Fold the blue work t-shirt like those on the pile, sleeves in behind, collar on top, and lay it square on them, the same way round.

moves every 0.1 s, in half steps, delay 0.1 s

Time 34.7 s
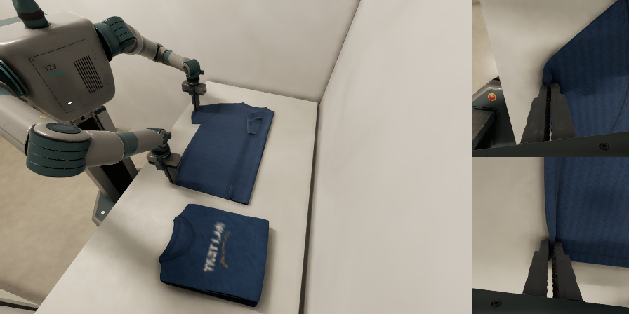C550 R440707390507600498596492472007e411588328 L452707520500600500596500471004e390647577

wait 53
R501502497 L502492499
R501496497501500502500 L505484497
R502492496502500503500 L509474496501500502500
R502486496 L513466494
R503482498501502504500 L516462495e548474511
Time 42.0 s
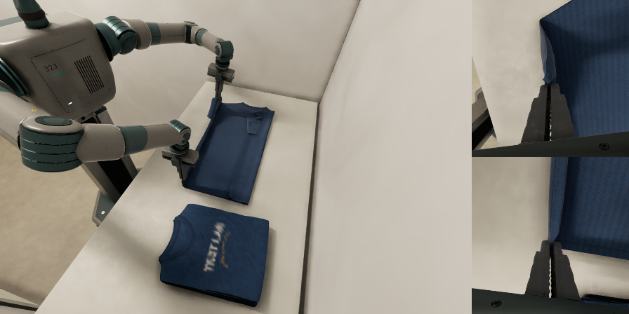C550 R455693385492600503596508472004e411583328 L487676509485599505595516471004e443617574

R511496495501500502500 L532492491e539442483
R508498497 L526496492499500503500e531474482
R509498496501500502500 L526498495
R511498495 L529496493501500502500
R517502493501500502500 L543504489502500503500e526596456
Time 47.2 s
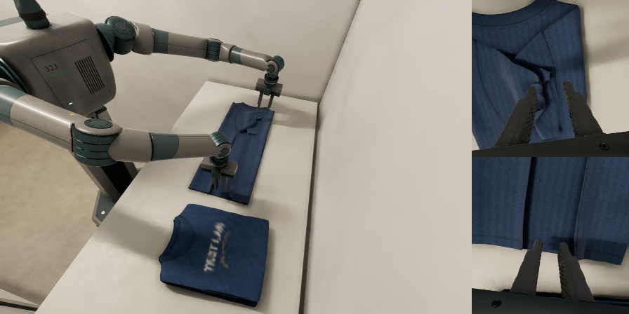C550 R494696375500600500596500471024e420597345 L548686496494600502596507471041e477622536

hold
L498492501
hold
hold
hold
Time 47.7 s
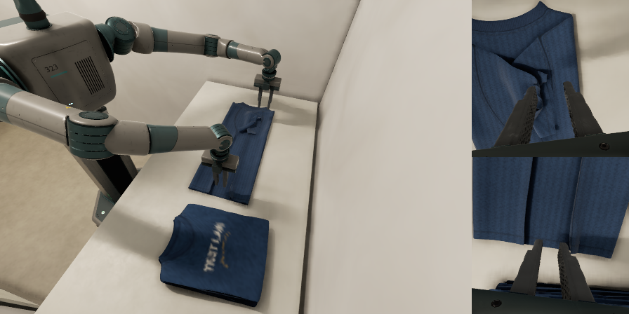C550 R494690375500600500596500472024e420592345 L549682497500600500596500471041e475620541

hold
hold
R496498501 L497496502
hold
hold
hold
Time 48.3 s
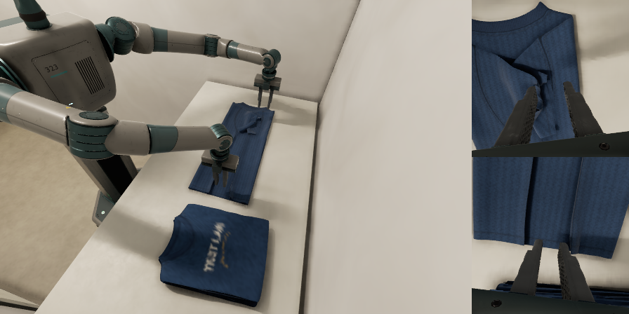C550 R494690376500600500596500472024e420592345 L548682498500600500596500471041e475620542

R497496499
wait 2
R507492510501514497508 L484504494
R515488519500528493515 L469510489
R522484526501538490500 L454518485
R526484528502540489508 L447524482
R525486527502540489500 L446532483
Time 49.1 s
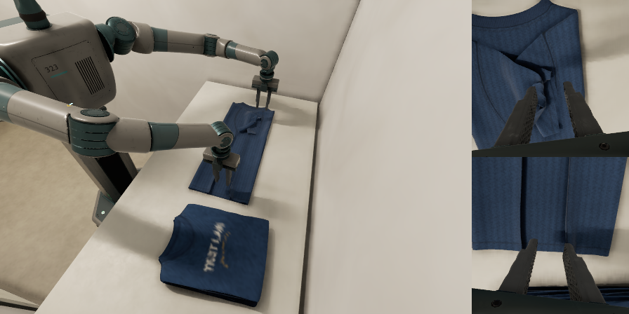C550 R497689378503600500592497460039e421591346 L545684496501600500596500471041e473620544

R527490526502542489508 L450540483
R525492524499542488500 L460548486
R524492525499542488507 L469552489
R524492525499540488500 L478556495
R522492526502540489508 L483556497
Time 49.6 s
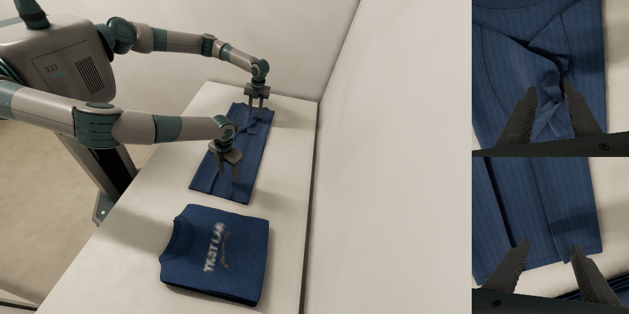C550 R503687384511599498575491434062e422589351 L536693493501600500596500471041e470623548

R521494524502540489500 L489550498
R522496522502542489507 L492544498
R520498523502540489500 L494528499
R520498523502540489508e510520529 L496512501
R521500524505538489500 L497492502500498500500
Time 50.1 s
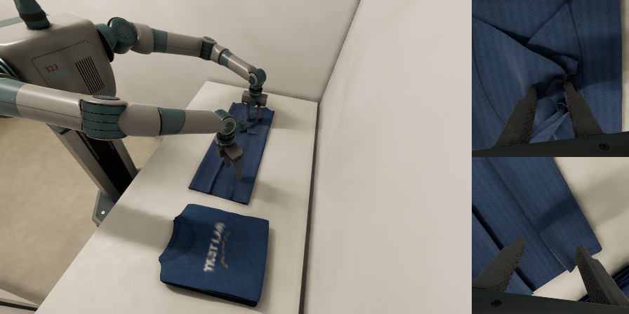C550 R508686389517598495551487415077e424588357 L534704493500600500596500471041e468627547

R519504526507538488508 L498478501500494500500
R521506524507536488500 L498468501500492500500
R519508526508536490507 L496464501500490500500
R520512527508536490500e506534534 L497460502500490500500
R520514527508536490500e505544533 L495458503500490500500
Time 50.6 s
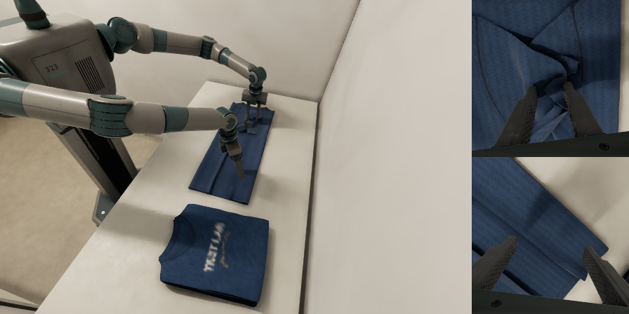C550 R513687394523597494525488404100e426592362 L534700493500600500597500475041e468625548

R518516524507536488500 L496458505500488500500
R516518521507536488500 L494462506500486500500
R514518517507536488500 L494466509500480500500
R513520516508536490500 L492472513500474500503
R509520513506534491500e501534531 L489476519500468500500
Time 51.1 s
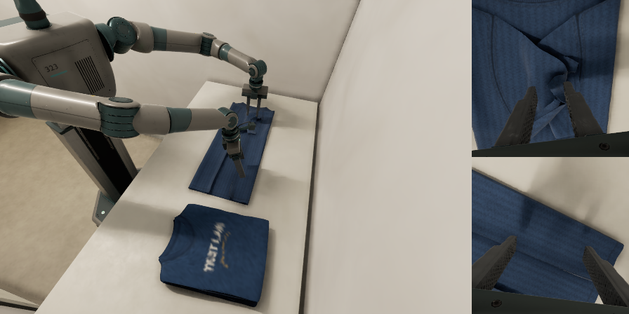C550 R518692399529596492495493400100e427598369 L533692495500600500599500486041e468621550

R505520511506532491500 L485478529500462500503
R502522506504524492500 L482478541500458500500
R501524504504516495500 L475480550500456500504
R499528503502510496500 L472482559500454500500
R498530504502508496500 L470484563500454500500
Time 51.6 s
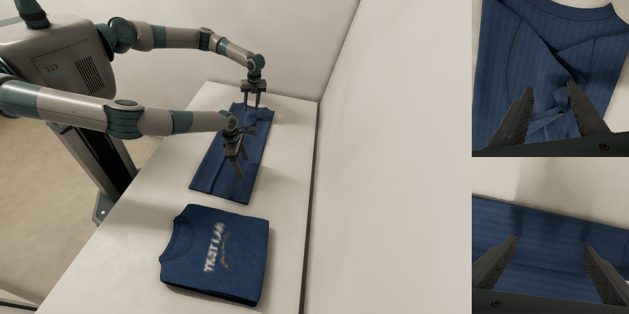C550 R520697401531595490477498403100e427603371 L531689501500600500599500512051e465617556

R497534502 L471486565500452500500
R494532502501506497500e496540515 L468488564500452500500
R480524506e493532497 L470490560500452500500
R467512508e491520475 L470492556500454500500
R459500510 L473494549500454500500
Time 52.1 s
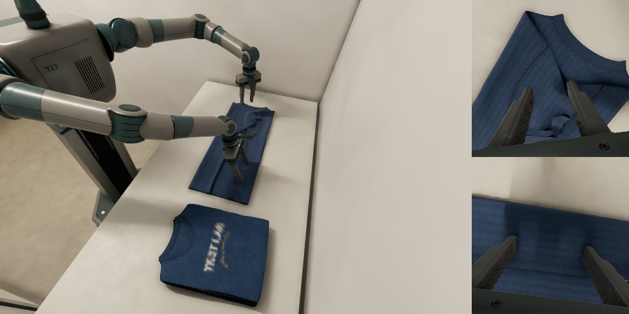C550 R519704402532594490472499404100e426609373 L525686515501600500589499545051e458605566

R457498512 L472498545500456500500
R457498512 L475500543500456500500
R459498510 L476502540500458500500
R461496509 L478502536500460500500
R461496509 L479502533500462500500
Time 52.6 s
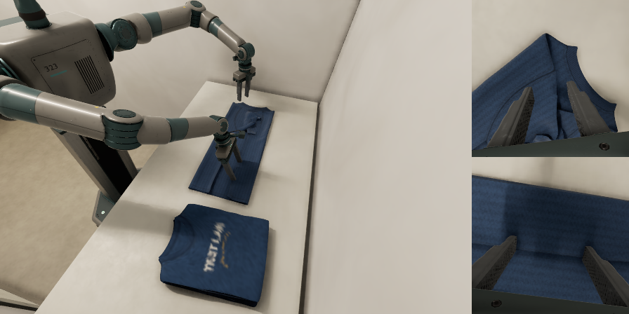C550 R511704405533594489472499404100e425607366 L520687524501600500570499572051e453593571

R461496509 L480504532500464500500
R467494508 L481504529498466501500
R476488507502500506500 L482506527500468500500
R484480505504500514500 L482506524500470500500
R491466504508500519500 L484508523500472500500
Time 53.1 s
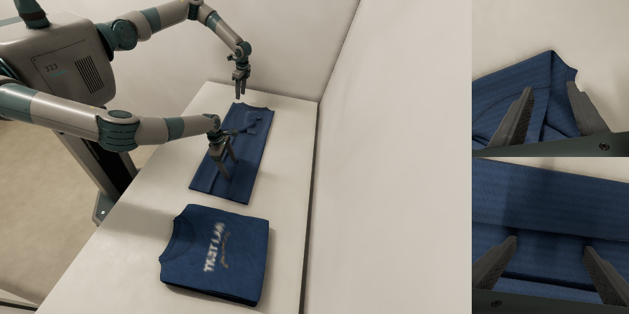C550 R504704406532594489472499404100e425604362 L517688531500600500548500587051e451585573

R493450504507500522500 L486508519500474500500
R497432507508500523500 L487506516500476500500
R500424507508500523500 L487504513500480500500
R500442507507500517500 L489502509
L493500504500494500500
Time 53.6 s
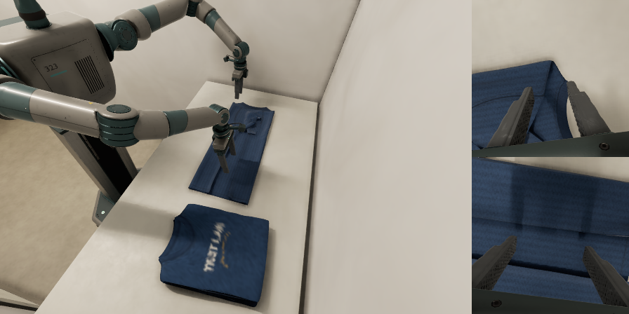C550 R504693408517598494472500404100e425601364 L514690535500600500531500595051e449581573

R496488501
hold
hold
R497498499
Le499520503
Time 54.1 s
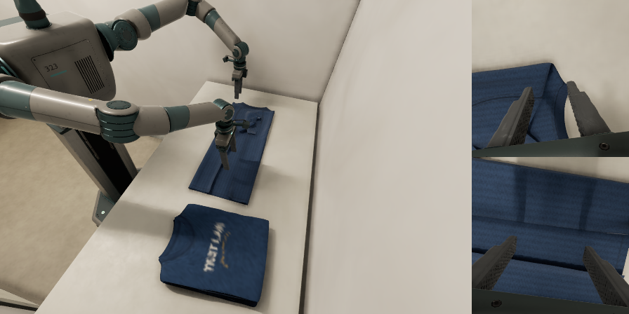C550 R504689408513599496472500404100e426599365 L514690536500600500529500596051e449581573

hold
Le498526504
hold
Le498524504
hold
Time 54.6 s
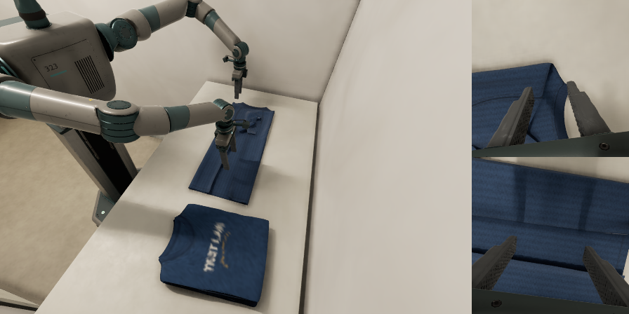C550 R504689408513599496472500404100e426599365 L514690536500600500529500596051e448584574

hold
Le501520502
hold
hold
Re499504510 Le500518500
